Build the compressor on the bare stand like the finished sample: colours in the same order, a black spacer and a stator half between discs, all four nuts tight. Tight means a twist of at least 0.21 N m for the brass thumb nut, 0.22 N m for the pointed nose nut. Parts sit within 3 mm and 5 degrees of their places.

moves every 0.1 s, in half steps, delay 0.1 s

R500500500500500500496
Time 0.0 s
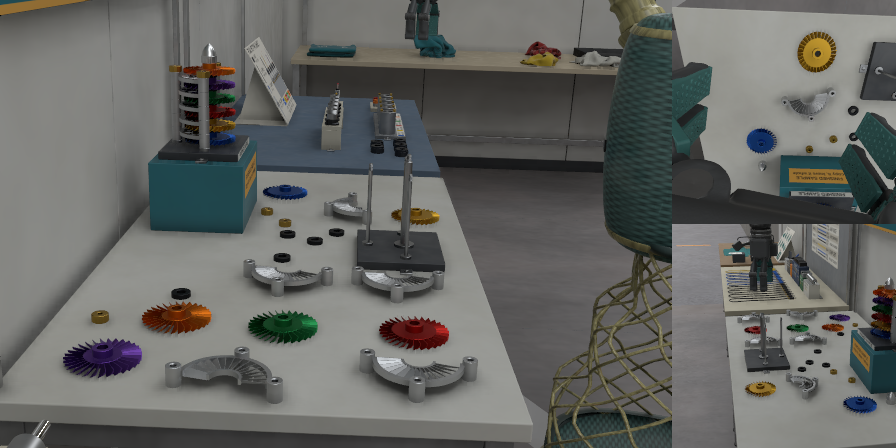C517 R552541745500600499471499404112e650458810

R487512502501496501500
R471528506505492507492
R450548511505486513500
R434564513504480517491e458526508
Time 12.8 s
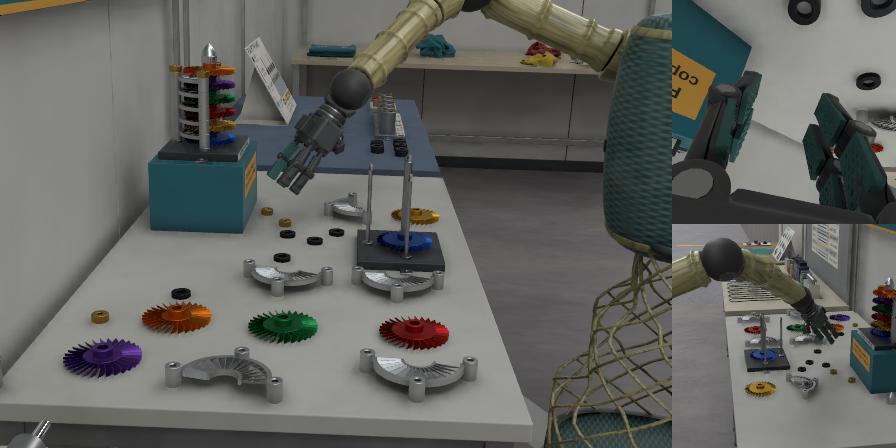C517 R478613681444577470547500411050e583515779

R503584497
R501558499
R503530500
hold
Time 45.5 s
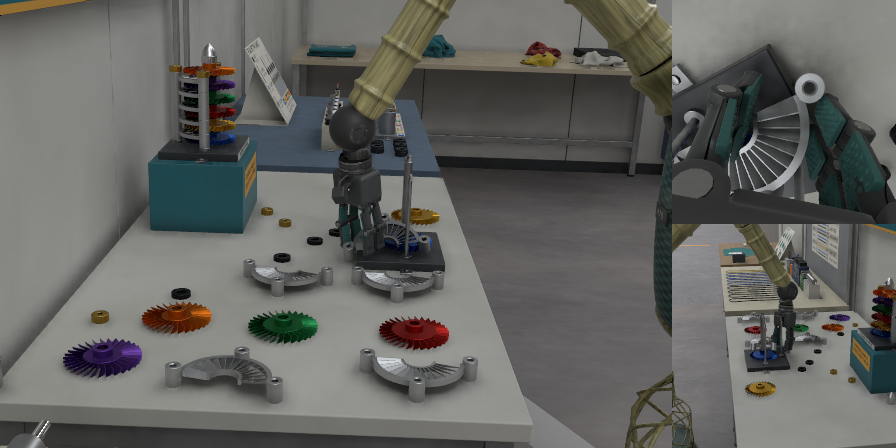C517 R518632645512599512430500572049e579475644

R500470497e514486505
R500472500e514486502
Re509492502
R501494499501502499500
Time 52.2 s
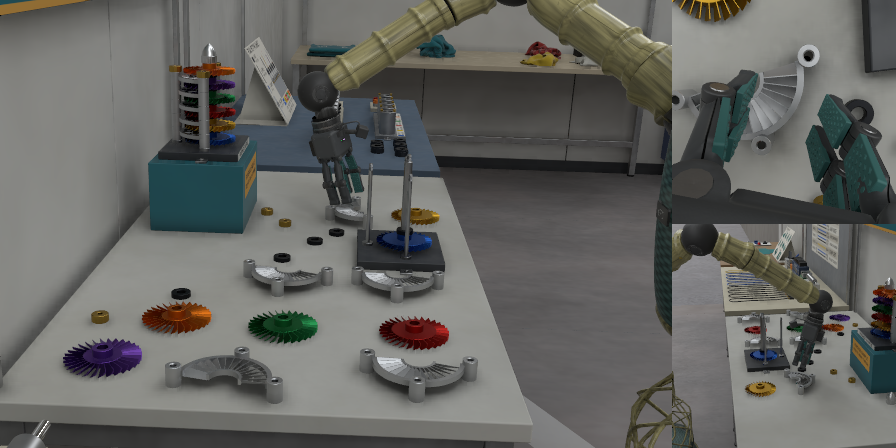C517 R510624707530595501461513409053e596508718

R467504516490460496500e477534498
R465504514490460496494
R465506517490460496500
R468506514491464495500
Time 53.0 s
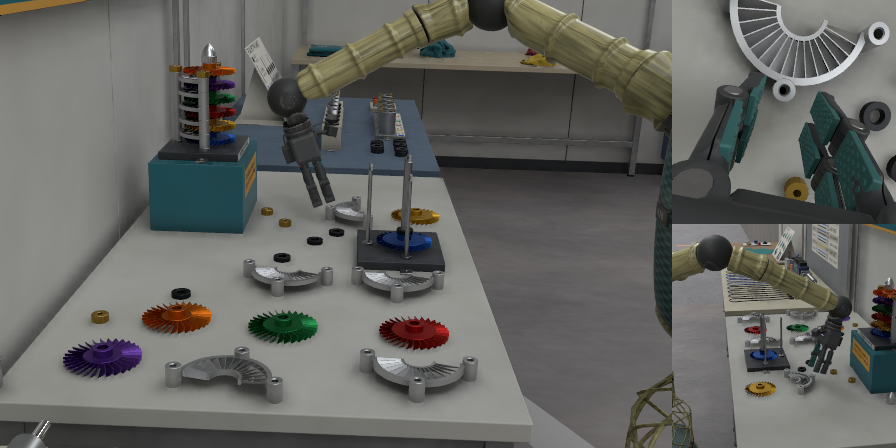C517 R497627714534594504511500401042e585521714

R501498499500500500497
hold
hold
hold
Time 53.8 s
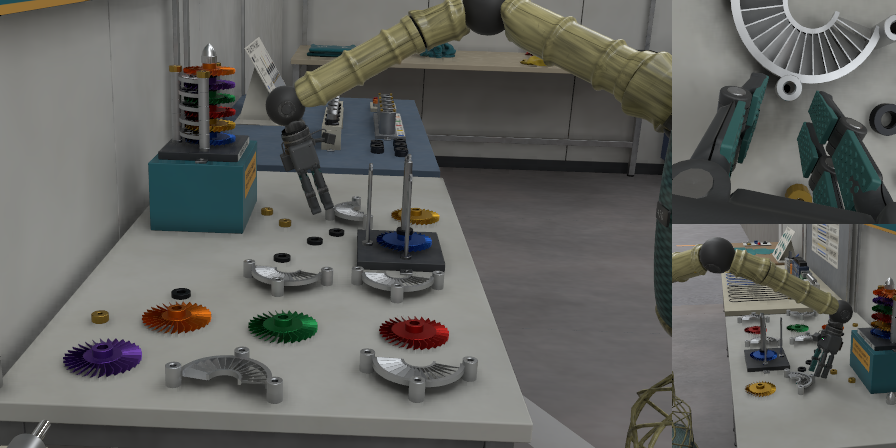C517 R496633714534594505514500401039e583523714

R501516499
hold
hold
R500498500501500501461
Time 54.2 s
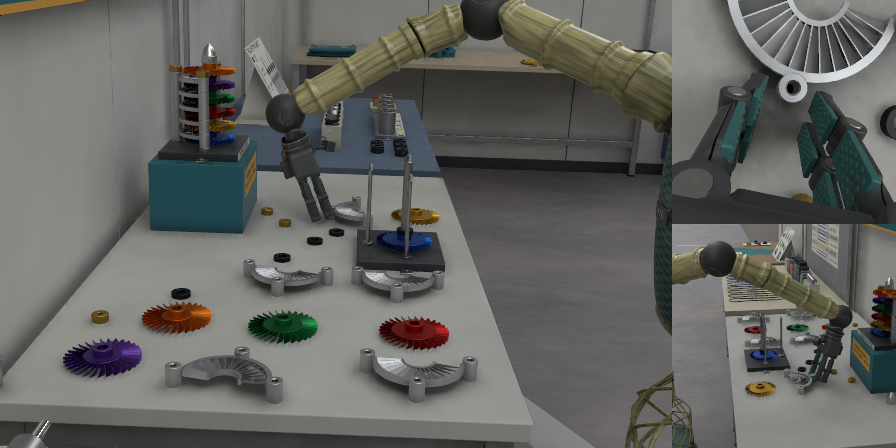C517 R496636714534594505514500401039e583525714

R500498500
hold
hold
hold
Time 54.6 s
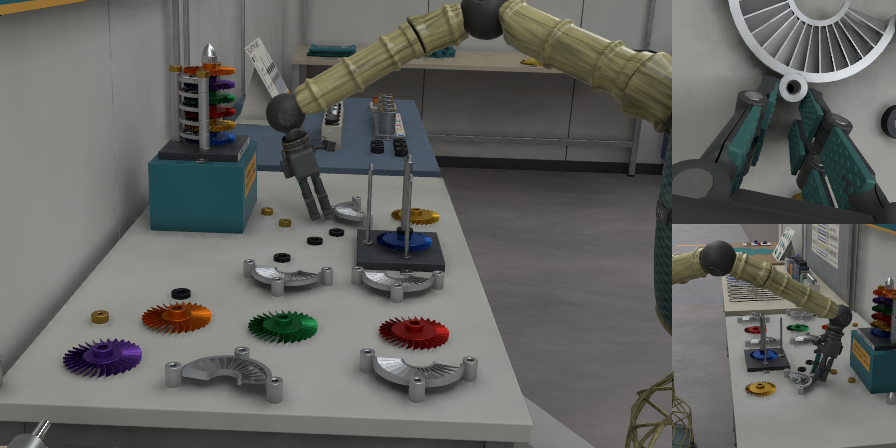C517 R496636714534594505514501401022e583525714

hold
R501482499
R501468499
R501462499
R500466497
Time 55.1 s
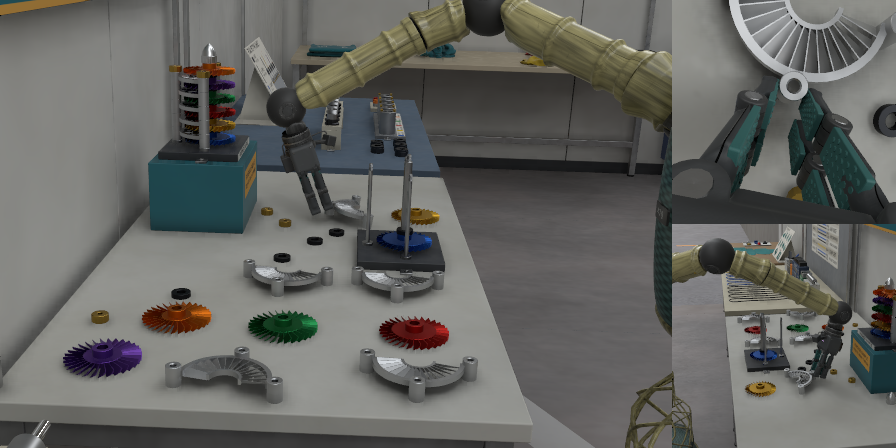C517 R496633714533594505514501401022e584523715

R499478499499500499500
hold
hold
hold
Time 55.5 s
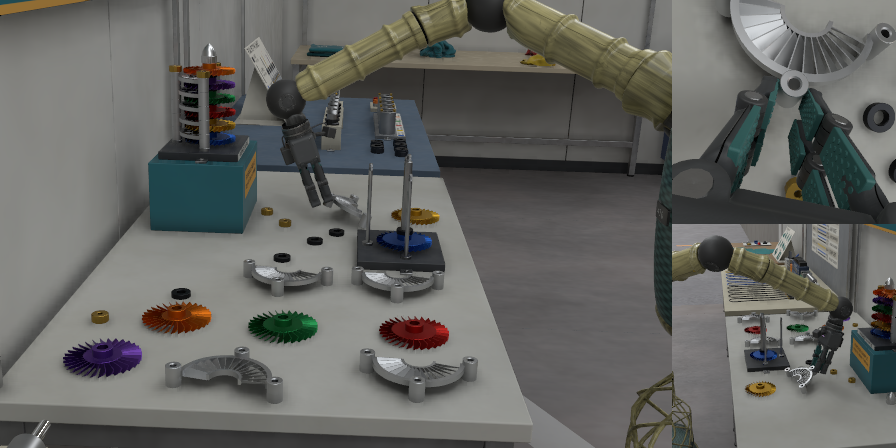C517 R496628714534594504514500401022e585521715

R500516497
R501532499
R501536499
R500526500e497516503
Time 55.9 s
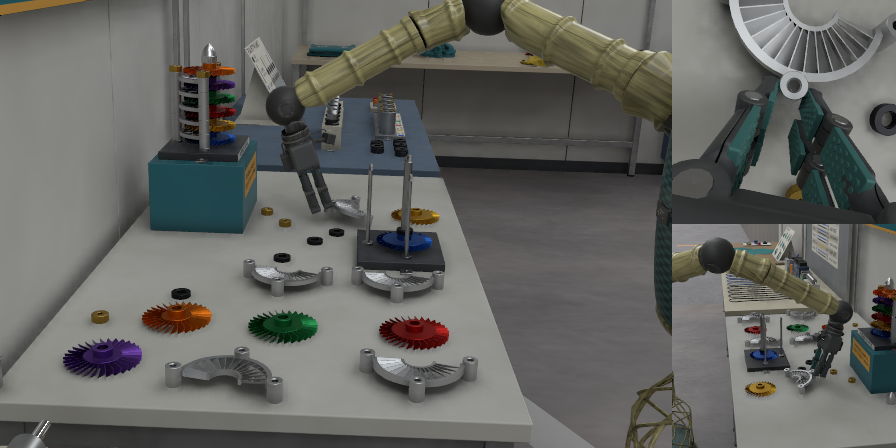C517 R496632714534594504514500401022e583523714

R501512499e500512506
R501504499
hold
hold
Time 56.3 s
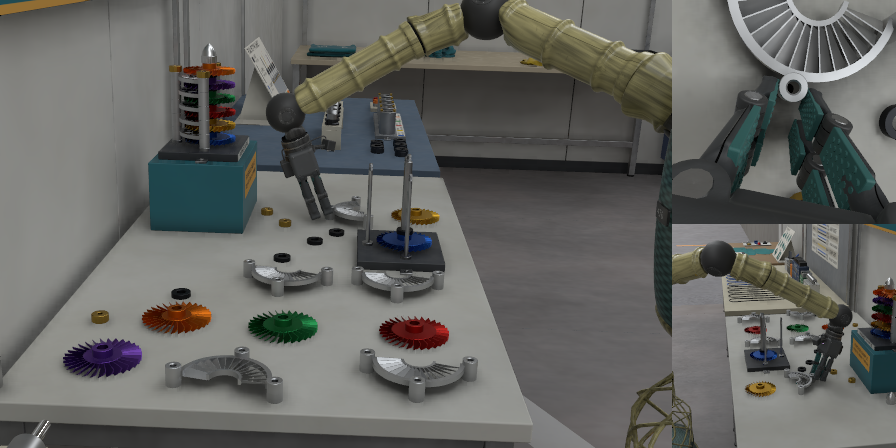C517 R496636714534594504514500401022e583525715

R501498499501500501514
hold
R500498500500500500500
hold
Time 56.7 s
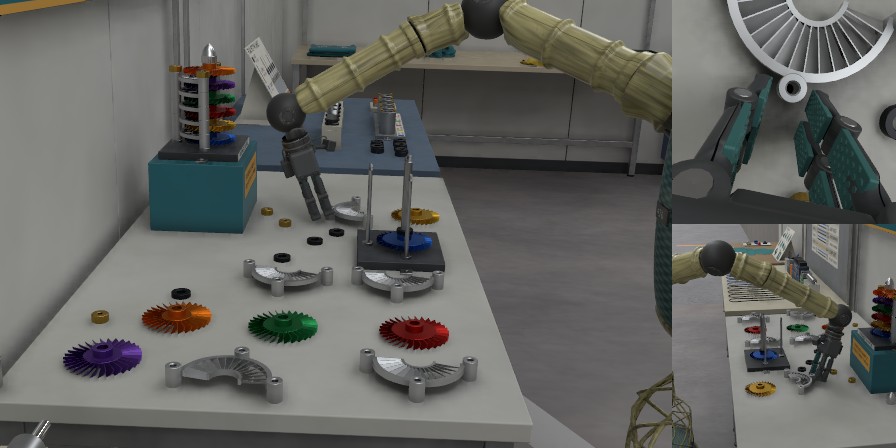C517 R496636714533594505514500401036e583525715

R501498499
R501488499
R504478498501500499500
R516480501503500494500
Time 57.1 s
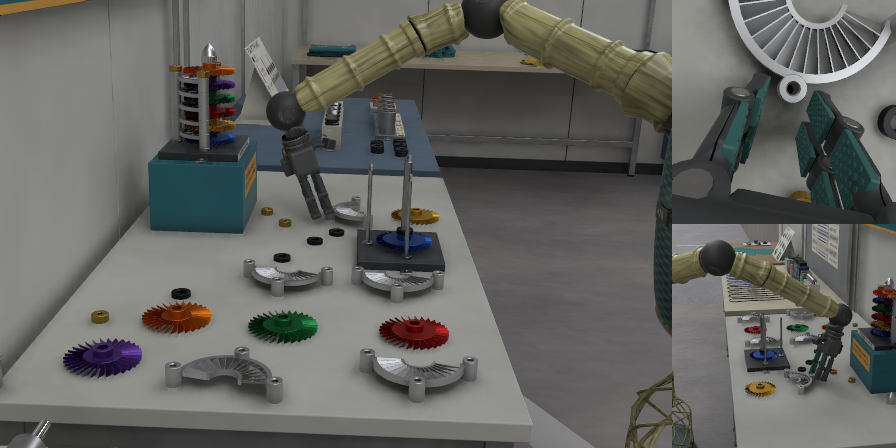C517 R496634714534594505514500401036e583524715

R524490503501498490503
R521500503501498490500
R514506502
R508504500501500496500
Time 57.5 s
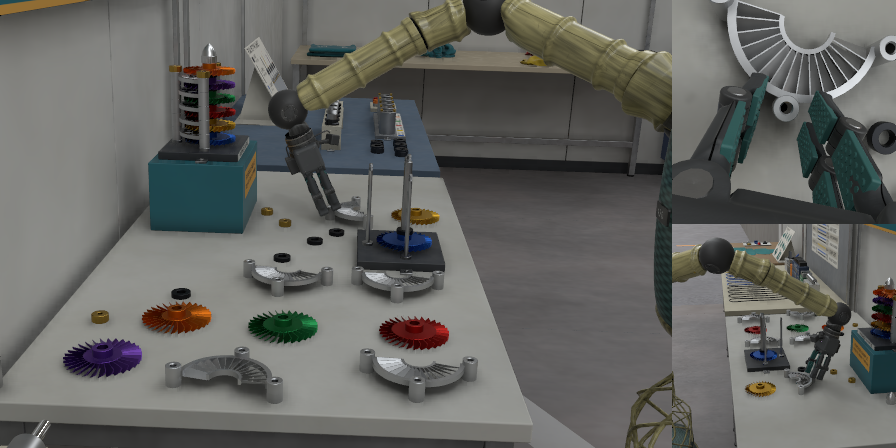C517 R500633715539592506515500401039e584523714

hold
R499498499500500500500
hold
R501498499500500500461
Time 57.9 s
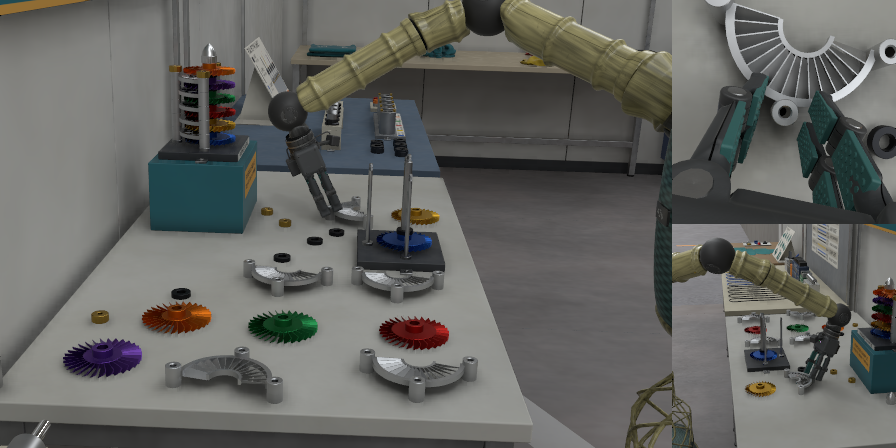C517 R501633715540591506515500401039e583523714

hold
hold
hold
hold
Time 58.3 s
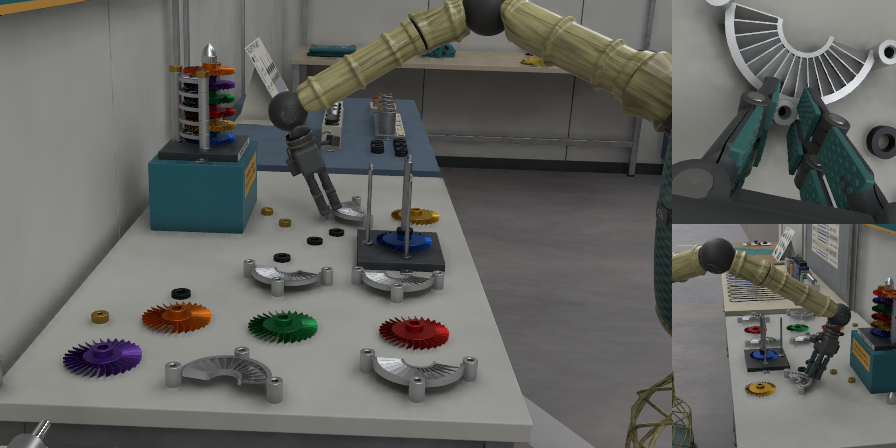C517 R501633715540591506515500401018e583523714

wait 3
R500484500
R500468500
R500460497e510486504
R500466497
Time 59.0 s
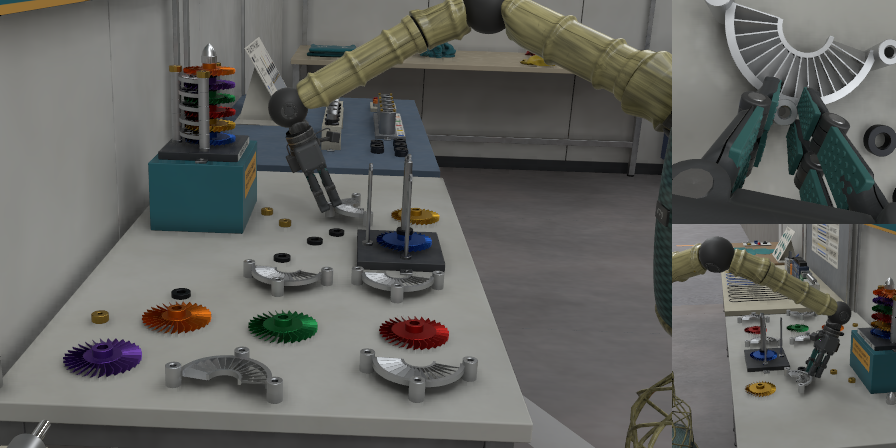C517 R501630715540592506515500401018e584521714

R501480499
hold
hold
hold
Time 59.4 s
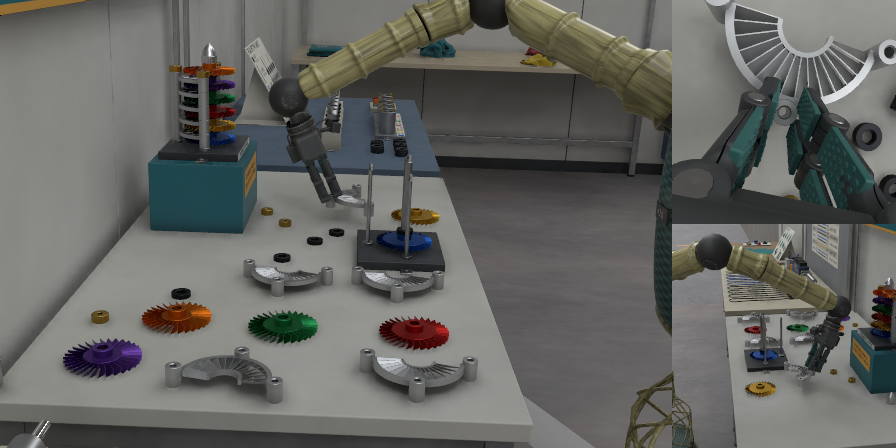C517 R501626715540591506515500401018e586520715

R499472499
R499444499
R501414499
R503398497e525460499
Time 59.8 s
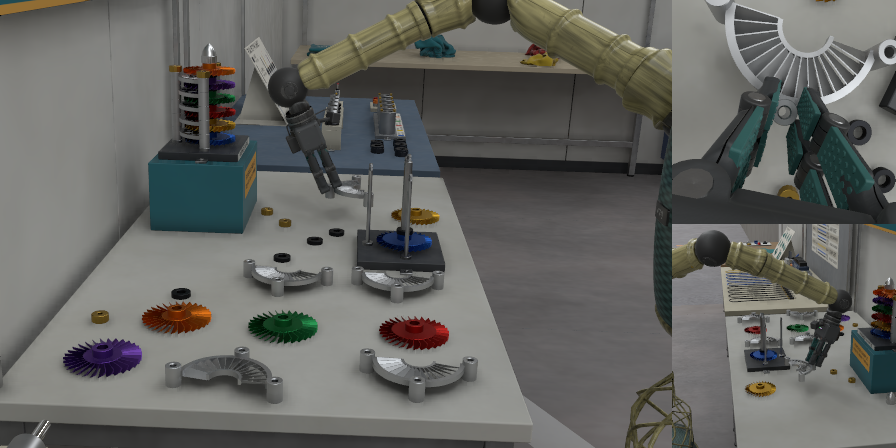C517 R501618715540592506515500401018e587517714

R503390494e525458499
R506394487e524456495
R514400467501504499500e525450490
R523410448501506499500e528452490
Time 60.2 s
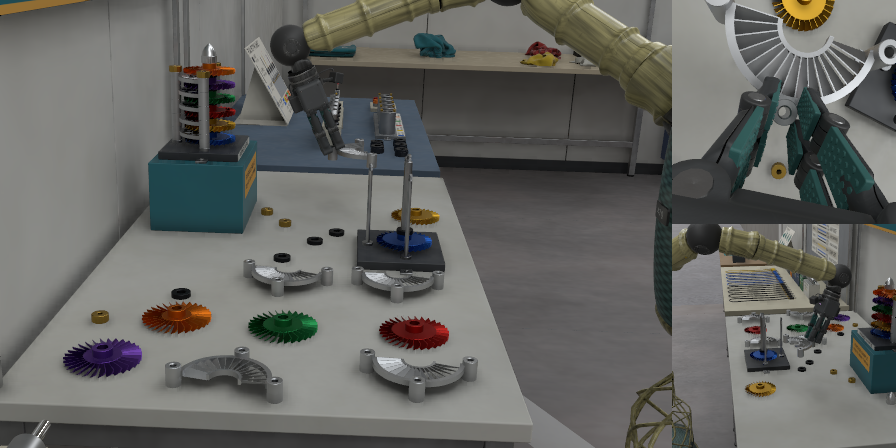C517 R502596713539592506515500401018e593507714

R532424429500506497500
R538444416499508499500
R542456409499510499500
R544462407499510499500e526464492
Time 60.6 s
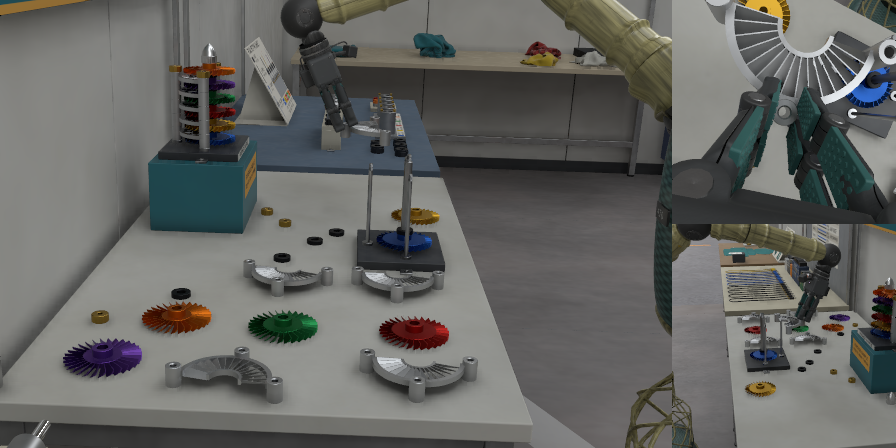C517 R508582700540592505510501401018e600496712

R544462404499510499500e524468492
R544464404499510499500e522466488
R545466403500510497500e519464482
R544474404499508499500e515468481
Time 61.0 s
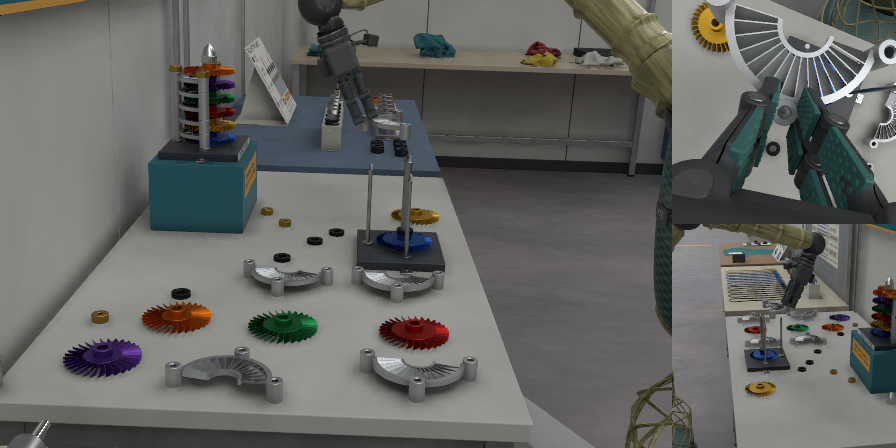C517 R518573677540592501502501400018e605488710

R540504415499508499500e506480484
R533538430499508499500e495496490
R519554458e487508496
R506550484e485514502
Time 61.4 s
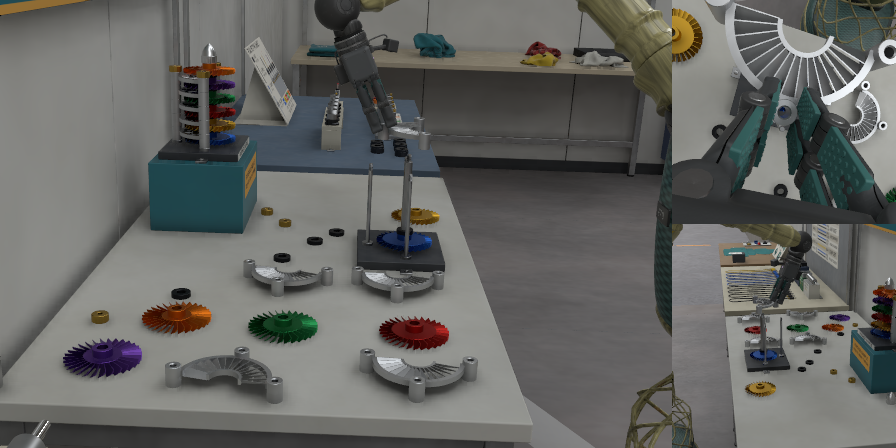C517 R526574662540592500497501400018e607483706

R501530496
hold
hold
hold
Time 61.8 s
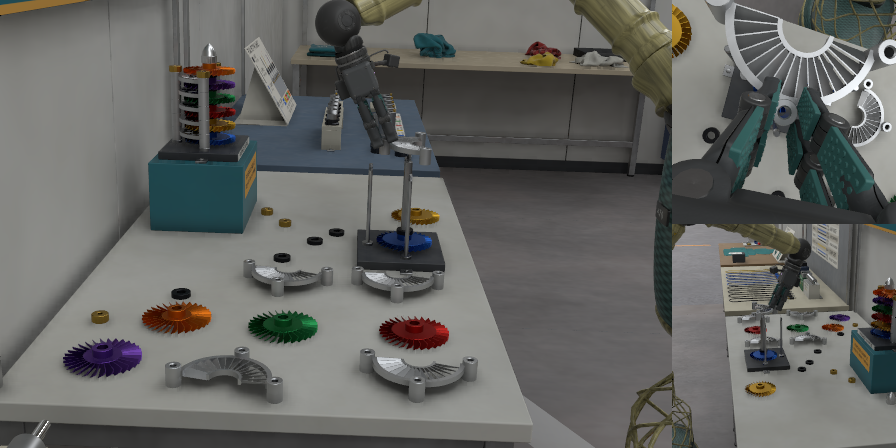C517 R526581660540591499496500400018e605485706

R486504498
R474512496
R470516494
R474516496
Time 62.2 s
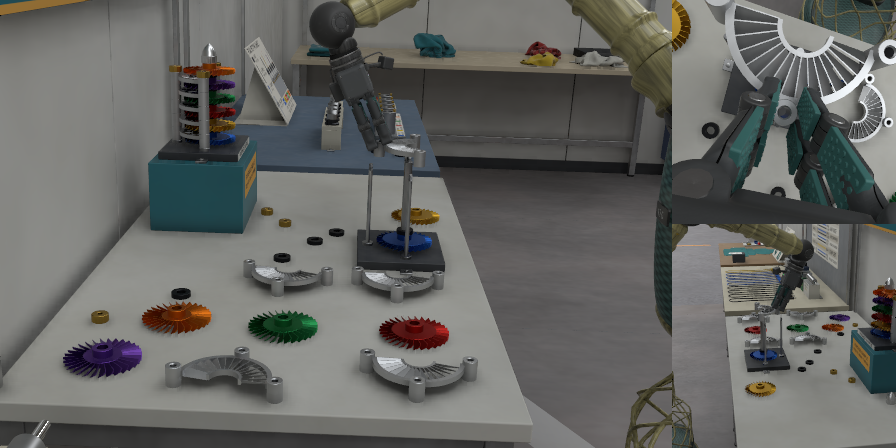C517 R523583659541591499497500400018e602486705

R484520497
R493528499
R500538500e487518505
R501550499e485524508
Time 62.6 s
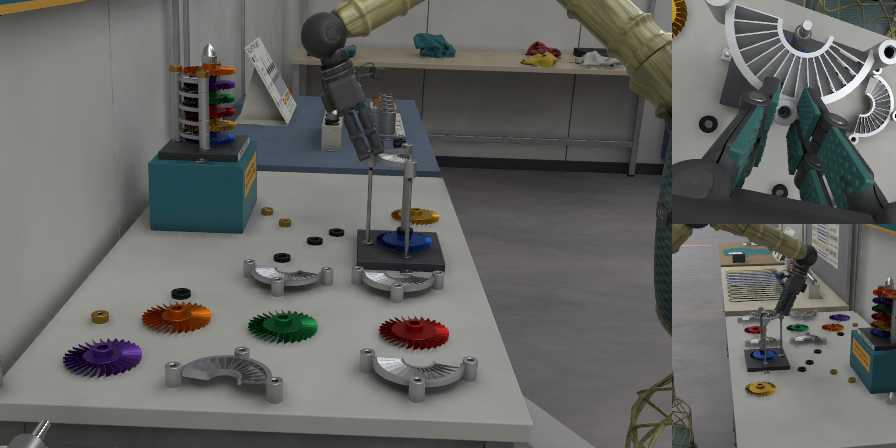C517 R520588659541591499497500400018e598488703

R500572500e476530505
R500592500e469536502
R500602500e465540500
R501600499e465542500
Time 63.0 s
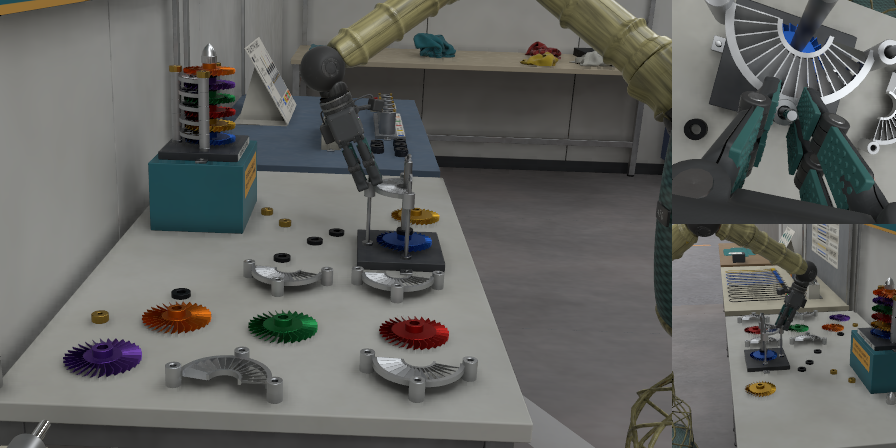C517 R520606659541591499496500400018e593494704

R501588499e467540500
R501574499e474534498
R501550499e483522498
R501528499e489516501
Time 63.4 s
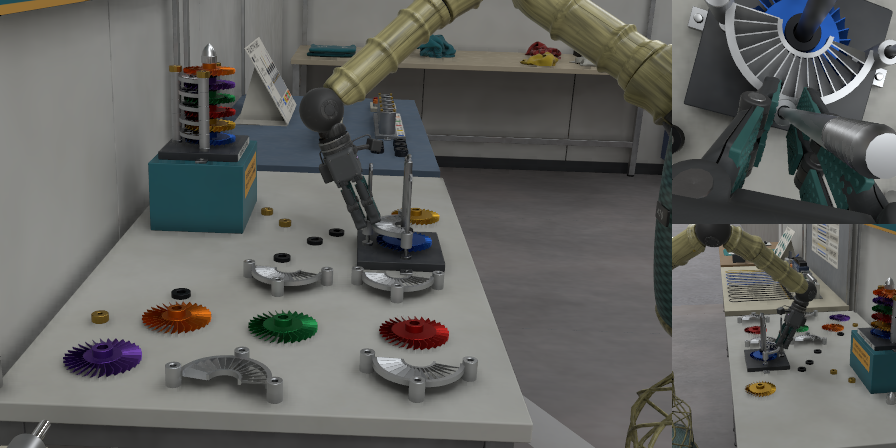C517 R520624659541591499496500400018e586503703

R500512500e494506500
R500502500e499502499
hold
hold
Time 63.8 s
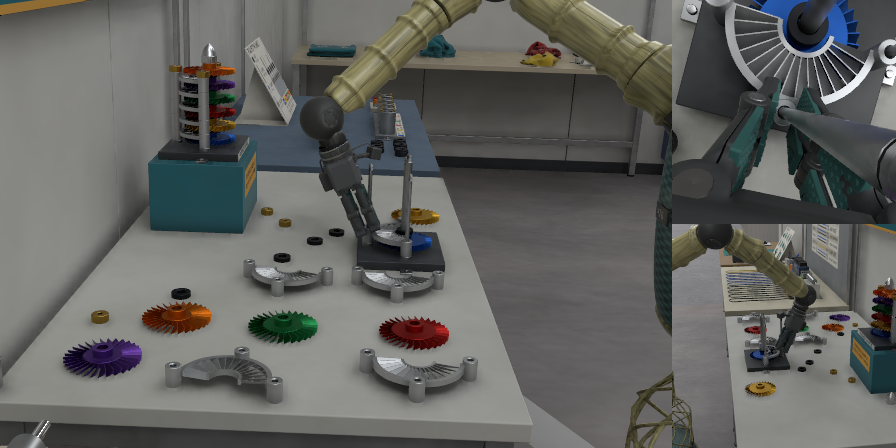C517 R520627659540591499496500400018e584505703

R501498499500500500517
hold
hold
hold
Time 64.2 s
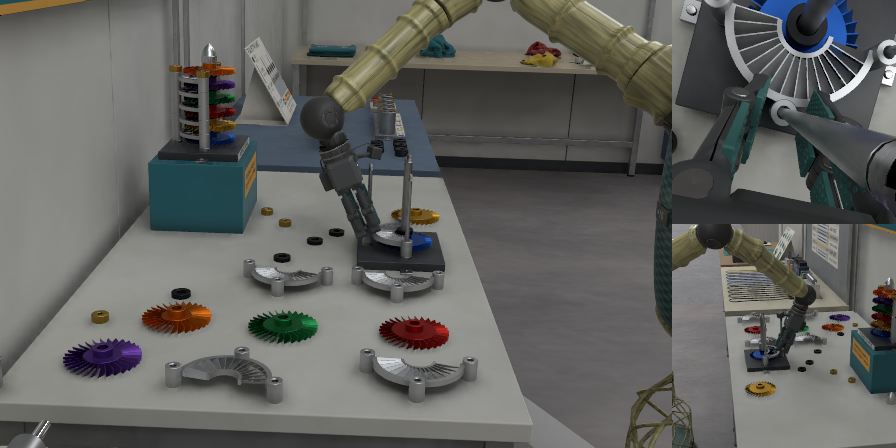C517 R520627659540591499496500400035e584505703

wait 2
Re501512511
Re506532532
Re508548545
Re509554546
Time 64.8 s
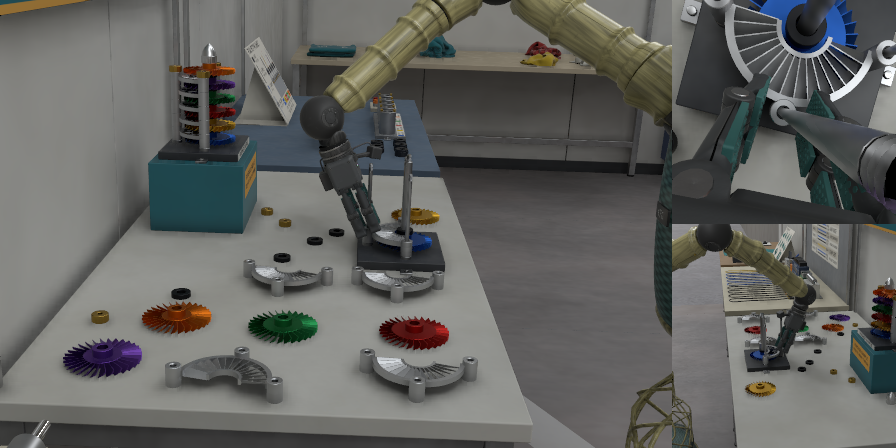C517 R520627659541591499496500400035e585508707

R500500497e509556543
Re509558541
Re509558538
Re507550531
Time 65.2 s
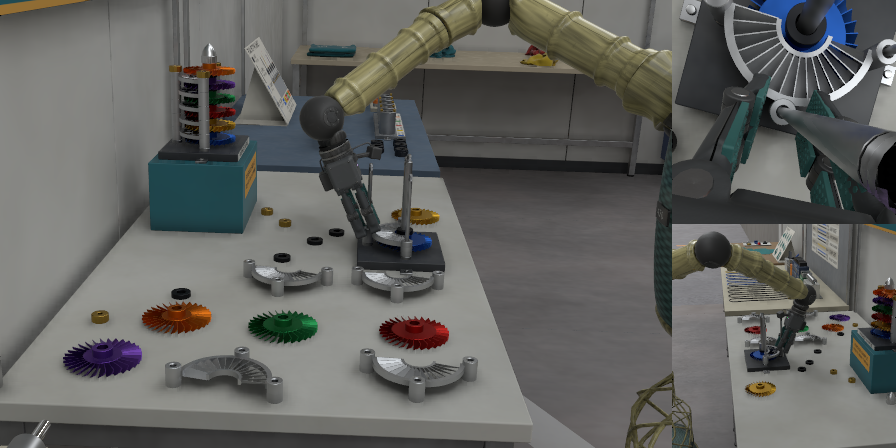C517 R520627659540592499496500400035e587519716

hold
hold
hold
hold
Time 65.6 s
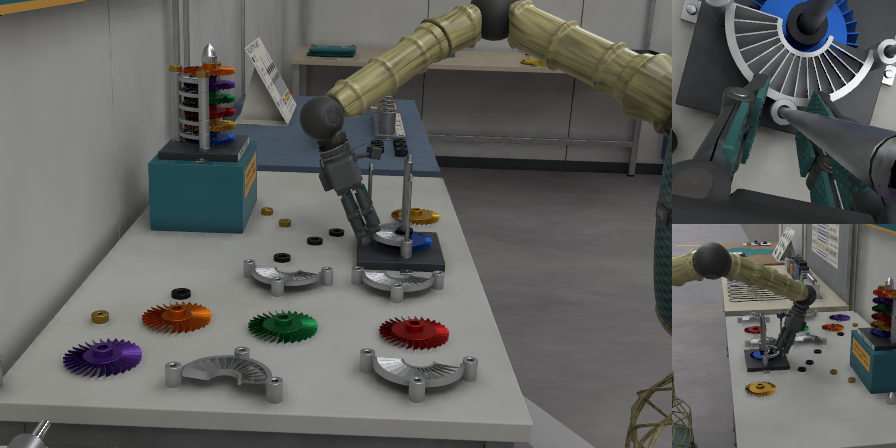C517 R520627659540591499496500400035e588526720

hold
R493478499e501494499
R480454498e500488494
R450448498e480488477
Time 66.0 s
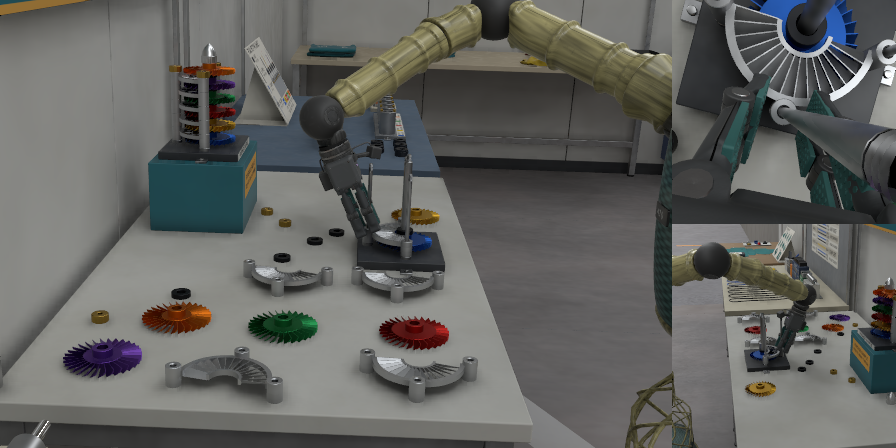C517 R519625659541591499496500400035e588525720

R425456502e466492463
R423464516502508507500e480494477
R444468535501520517503
R491478557503530527503
